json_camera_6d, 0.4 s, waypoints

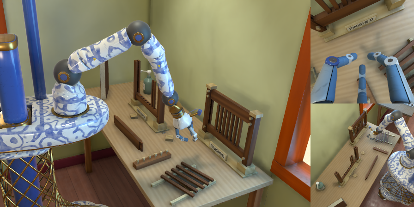R 169 160 1553, 41 74 53, -36 67 -65, 30, tips 0 -23 146, 20 12 147, -20 11 146. Base. Camera 1635, 4 -90 -44
{"arm": {"position": [0.169, 0.160, 1.553], "rotation": [0.835, -0.080, -0.545, -0.362, 0.667, -0.652], "gripper": 0.030, "thumb": [0.000, -0.023, 0.146], "index": [0.020, 0.012, 0.147], "middle": [-0.020, 0.011, 0.146]}, "base": [0.000, 0.000, 0.000]}

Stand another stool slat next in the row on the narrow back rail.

{"arm": {"position": [0.218, 0.264, 1.449], "rotation": [0.761, 0.276, -0.587, -0.648, 0.368, -0.667], "gripper": 0.030, "thumb": [0.000, -0.022, 0.146], "index": [0.020, 0.011, 0.146], "middle": [-0.019, 0.011, 0.146]}, "base": [0.000, 0.000, 0.000]}
